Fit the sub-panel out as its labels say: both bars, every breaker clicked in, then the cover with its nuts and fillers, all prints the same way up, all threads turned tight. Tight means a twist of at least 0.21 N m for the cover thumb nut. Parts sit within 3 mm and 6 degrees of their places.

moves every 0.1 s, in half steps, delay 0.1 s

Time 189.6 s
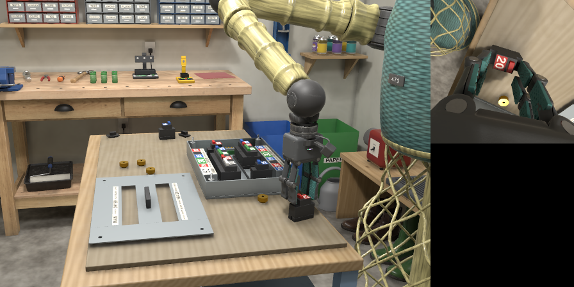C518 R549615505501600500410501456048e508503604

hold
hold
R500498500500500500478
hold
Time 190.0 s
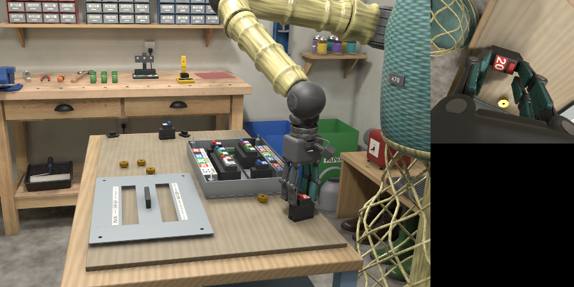C518 R549616505500600500410500456048e507504603

hold
hold
hold
R502494499
R502486499500500500490
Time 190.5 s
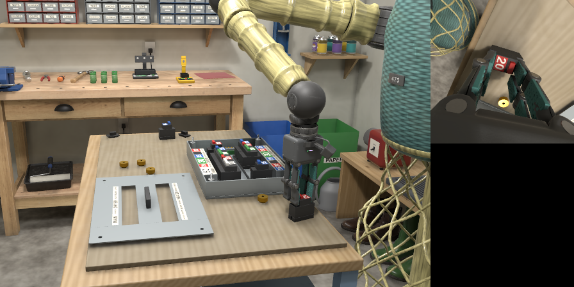C518 R549616505500600500410500456033e507504603

R500470500
R500454500e504474511
R500446500e505470515
R500450500e505474513
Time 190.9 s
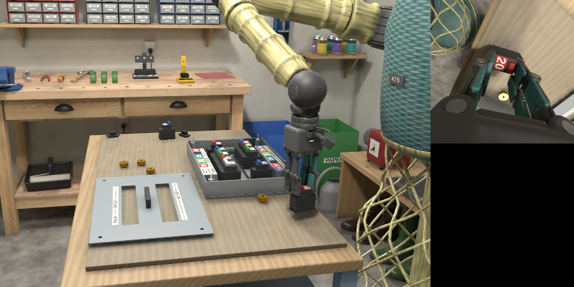C518 R550608505500600500410500456033e508500605

R499466498
R499482498
hold
hold
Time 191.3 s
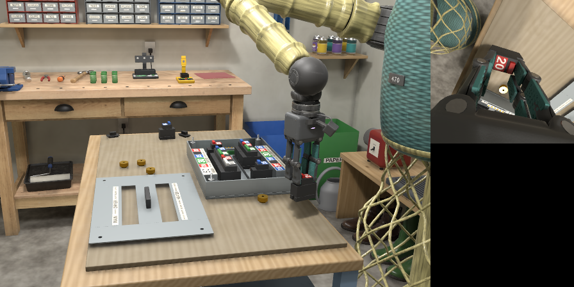C518 R549602505500600500410500456033e509496606

R500498500
R502492499
R501482502
R498466507500502500500
R495456516e504476530
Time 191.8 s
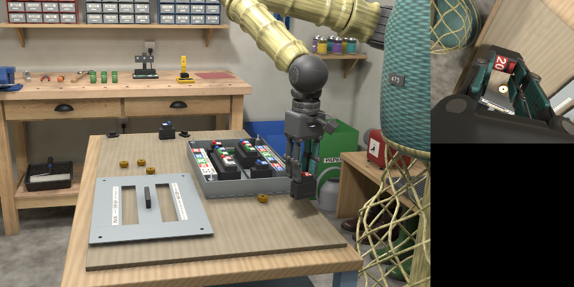C518 R549600505500600500410500456033e509494607

R490462537500504500500e502484550
R481474562500508500500e503486571
R472486586500512500500e505488594
R467496602500514500500e508494611
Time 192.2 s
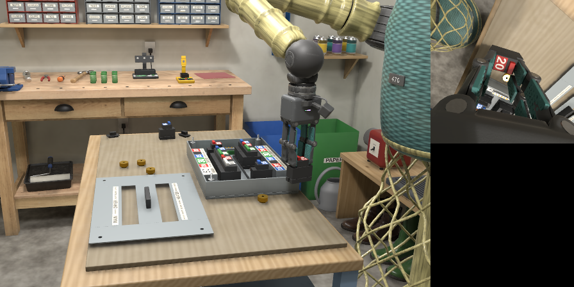C518 R547593513500600500409500459033e510490618

R464500612500514500500e514498626
R464500616500514500500e523500628
R464498618503514501500e528504630
R466498615503514501500e535508626
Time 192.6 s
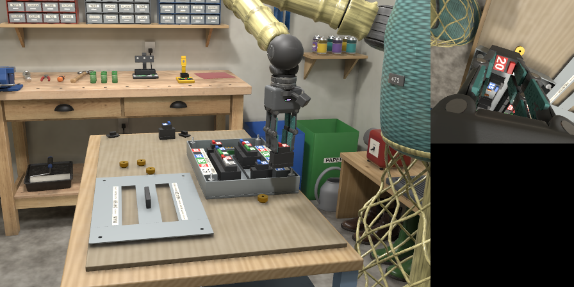C518 R539592536500600499405499469033e513489645

R466498605502514499500e539508620
R470502593502512499500e538510605
R477508569501510502500e530514576
R486518545501506502500
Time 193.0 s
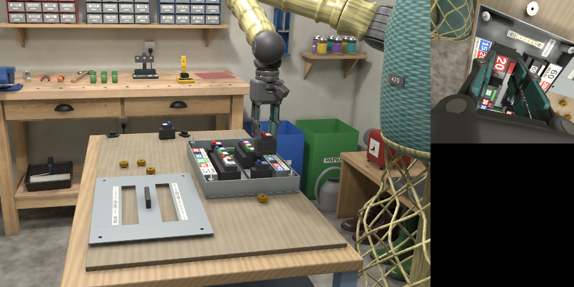C518 R532592559500600499402500478033e521491671

R493538522
R496558508
R498564501e485534486
R500560500e485536488
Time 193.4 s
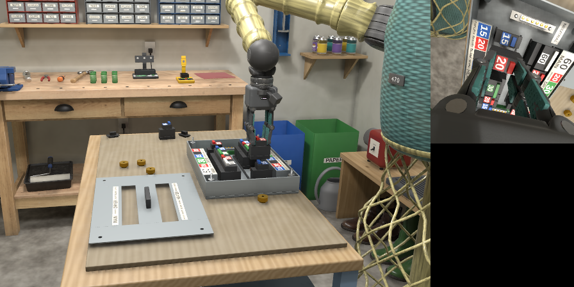C518 R530600566499600500402499481033e522495676

R503540501e491524492
R502520499500502500500e495512498
hold
R502500499500500500500
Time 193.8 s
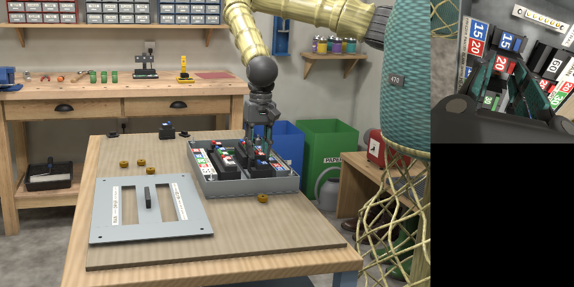C518 R530610566499600500402499481033e520501674

hold
hold
R501500497
R501502496
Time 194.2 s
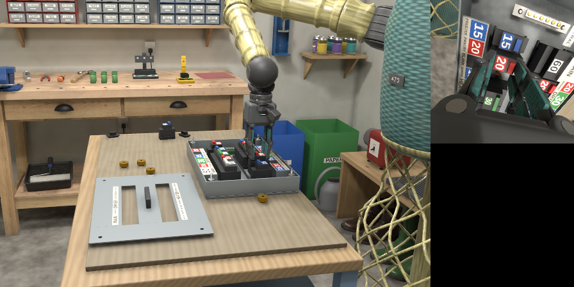C518 R530610566499600500402499481033e520501674

R501506496
R501510497
R500512500
R500512500
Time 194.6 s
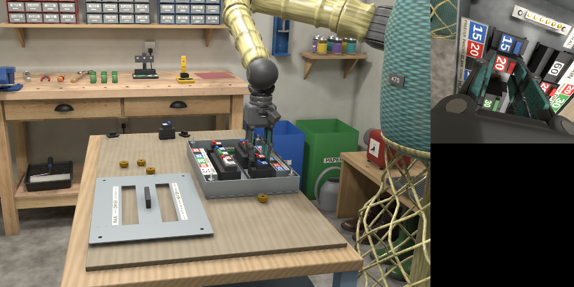C518 R530611565499600500402499481033e519502673

R500510500
R502508499
hold
hold
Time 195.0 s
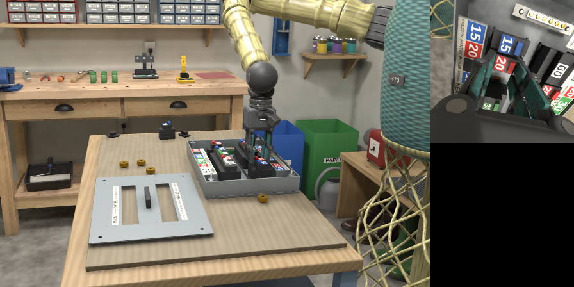C518 R530613566499600500402499481033e519503673

R500508500
R500512500
R500518500
R500522500
